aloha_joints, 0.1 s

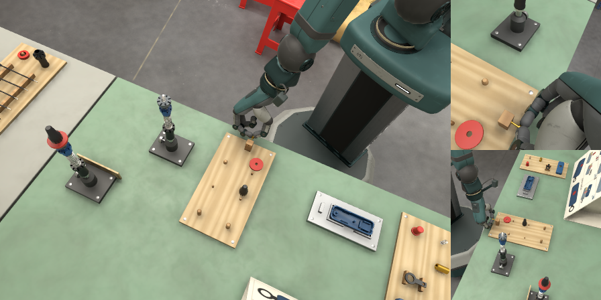R joints 13 25 134 -2 62, 482 -58 28, 16 51 -85, 41 -81 -41, 0, tips 18 36 106, 19 52 108, 7 44 69. Torso joints 587. Camera 831 161 718, -35 -30 -89, -75 66 7
[0.223, 0.429, 2.347, -0.028, 1.080, 0.00, 0.018, 0.036, 0.106, 0.019, 0.052, 0.108, 0.007, 0.044, 0.069, 0.587]

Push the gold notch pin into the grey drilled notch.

[0.239, 0.417, 2.378, -0.047, 1.081, 0.00, 0.019, 0.040, 0.104, 0.020, 0.049, 0.106, 0.007, 0.043, 0.067, 0.587]
